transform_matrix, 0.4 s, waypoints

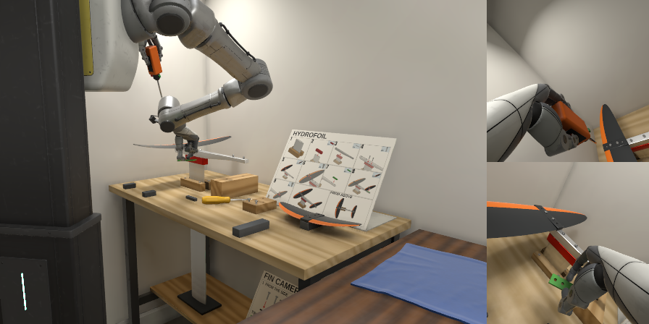R 593 -117 144, 4 2 -100, 92 -39 3, 6, tips 17 35 122, 19 67 123, 7 48 69, -11 45 62. L 651 27 533, 35 -9 -93, -83 42 -36, 36, tips 14 -24 134, 26 -76 136, 7 -77 136, -12 -69 131. Base. Camera -829 -554 391, 97 14 -17, 15 -99 0
right matrix: 0.387 0.922 0.037 0.593 0.922 -0.387 0.020 -0.117 0.032 0.026 -0.999 0.144; gripper: 0.006; thumb: 0.017 0.035 0.122; index: 0.019 0.067 0.123; middle: 0.007 0.048 0.069; ring: -0.011 0.045 0.062
left matrix: -0.427 -0.833 0.353 0.651 -0.902 0.423 -0.092 0.027 -0.072 -0.357 -0.931 0.533; gripper: 0.036; thumb: 0.014 -0.024 0.134; index: 0.026 -0.076 0.136; middle: 0.007 -0.077 0.136; ring: -0.012 -0.069 0.131
base: 0.000 0.000 0.000

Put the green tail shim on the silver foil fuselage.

right matrix: 0.479 0.877 0.042 0.577 0.877 -0.480 0.027 -0.170 0.044 0.024 -0.999 0.218; gripper: 0.000; thumb: 0.017 0.040 0.121; index: 0.019 0.062 0.121; ring: -0.011 0.045 0.063
left matrix: -0.426 -0.818 0.387 0.633 -0.901 0.421 -0.101 0.036 -0.081 -0.392 -0.916 0.551; gripper: 0.021; thumb: 0.015 -0.060 0.121; index: 0.023 -0.057 0.130; middle: 0.006 -0.061 0.130
